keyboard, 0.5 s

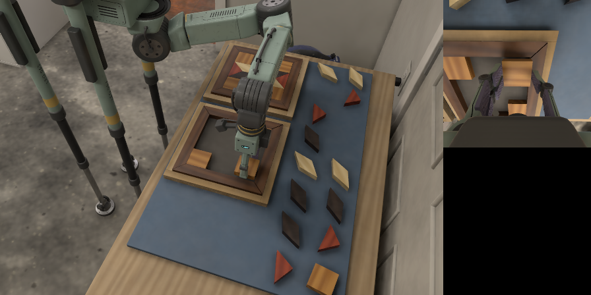R 65 804 567, 0 100 0, -31 0 -95, 54. Base. Camera 878, 0 79 61, 100 0 0

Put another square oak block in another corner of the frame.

> f8 w1 x4
